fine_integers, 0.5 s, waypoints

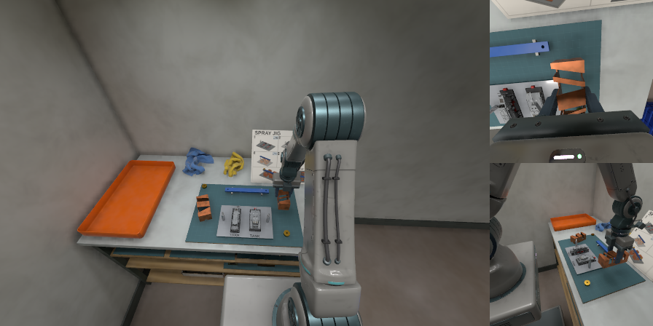R 511 -6 926, 0 0 -100, -2 -100 0, 47. Base. Camera 6 153 1594, 73 2 -69, 3 -100 0
51055,-635,92613,-31400,327,-57,4690,0,0,0

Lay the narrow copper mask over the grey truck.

46062,13021,94813,-31405,320,-15,3632,5,0,0
